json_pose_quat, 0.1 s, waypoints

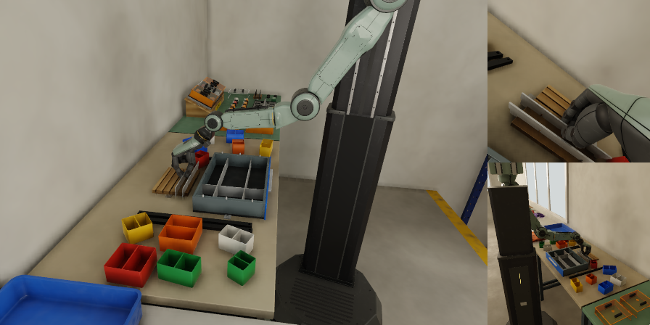R 228 -630 45, 0 0 -100, 25 -97 0, 0, tips 20 48 148, 31 65 150, 9 65 149, -13 48 76. Base. Camera 1214 -26 653, -85 -30 -43, -35 94 4
{"arm": {"position": [0.228, -0.630, 0.045], "rotation": [0.002, 0.992, 0.125, 0.002], "gripper": 0.000, "thumb": [0.020, 0.048, 0.148], "index": [0.031, 0.065, 0.150], "middle": [0.009, 0.065, 0.149], "ring": [-0.013, 0.048, 0.076]}, "base": [0.000, 0.000, 0.000]}

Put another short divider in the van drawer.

{"arm": {"position": [0.228, -0.630, 0.048], "rotation": [-0.003, 0.991, 0.131, 0.000], "thumb": [0.021, 0.063, 0.143], "index": [0.029, 0.056, 0.147], "middle": [0.008, 0.059, 0.146], "ring": [-0.013, 0.048, 0.073]}}
